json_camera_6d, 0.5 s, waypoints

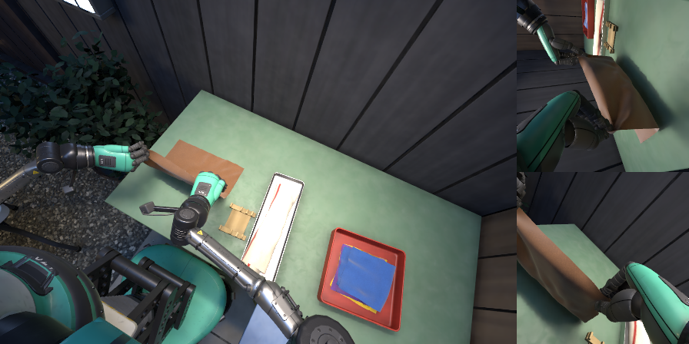R -147 50 706, 1 20 98, 21 -96 19, 0, tips 14 41 125, 20 51 126, 4 47 126, -12 47 122, -27 49 110. L -366 -54 741, 25 -35 90, -93 -35 12, 0, tips 11 -43 124, 23 -46 124, 4 -51 127, -13 -47 122, -28 -48 109. Base. Camera 1560, 5 -43 -90
{"right": {"position": [-0.147, 0.050, 0.706], "rotation": [-0.978, -0.205, 0.050, 0.211, -0.959, 0.190], "gripper": 0.000, "thumb": [0.014, 0.041, 0.125], "index": [0.020, 0.051, 0.126], "middle": [0.004, 0.047, 0.126], "ring": [-0.012, 0.047, 0.122], "little": [-0.027, 0.049, 0.110]}, "left": {"position": [-0.366, -0.054, 0.741], "rotation": [-0.271, 0.869, 0.415, -0.929, -0.348, 0.122], "gripper": 0.000, "thumb": [0.011, -0.043, 0.124], "index": [0.023, -0.046, 0.124], "middle": [0.004, -0.051, 0.127], "ring": [-0.013, -0.047, 0.122], "little": [-0.028, -0.048, 0.109]}, "base": [0.000, 0.000, 0.000]}

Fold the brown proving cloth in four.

{"right": {"position": [-0.142, 0.041, 0.711], "rotation": [-0.977, -0.206, 0.047, 0.211, -0.950, 0.230], "gripper": 0.000, "thumb": [0.018, 0.064, 0.115], "index": [0.019, 0.037, 0.120], "middle": [0.005, 0.041, 0.122], "ring": [-0.012, 0.047, 0.122], "little": [-0.027, 0.049, 0.110]}, "left": {"position": [-0.360, -0.062, 0.747], "rotation": [-0.277, 0.873, 0.401, -0.929, -0.350, 0.119], "gripper": 0.001, "thumb": [0.017, -0.065, 0.115], "index": [0.019, -0.036, 0.120], "middle": [0.005, -0.041, 0.122], "ring": [-0.013, -0.047, 0.122], "little": [-0.028, -0.048, 0.109]}, "base": [0.000, 0.000, 0.000]}
